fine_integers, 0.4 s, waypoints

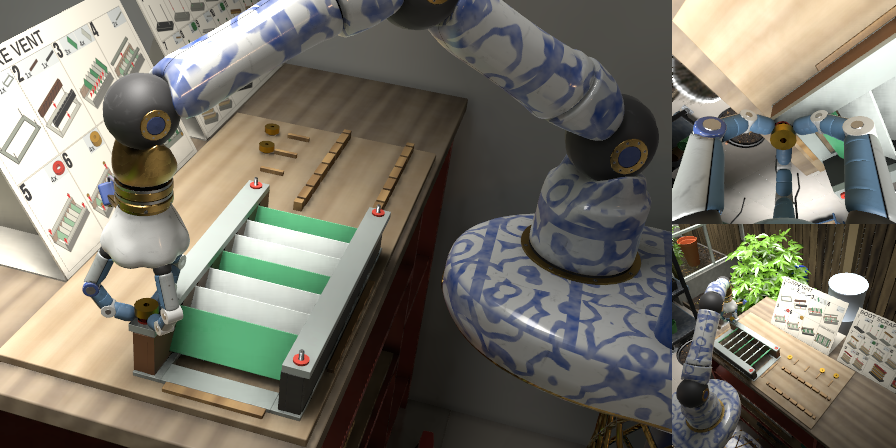R 521 357 85, 0 0 -100, -92 -38 1, 24, tips 0 -20 133, 17 10 133, -17 10 133. Camera 147 1092 707, 19 -84 -51, -96 -28 9
52062,35676,8517,26088,-17390,-20,2353,0,-2017,13321,1720,995,13295,-1661,974,13282

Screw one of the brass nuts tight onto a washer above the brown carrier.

51946,35718,8471,21081,-23208,-51,543,0,-1291,12778,623,362,12555,-611,351,12561
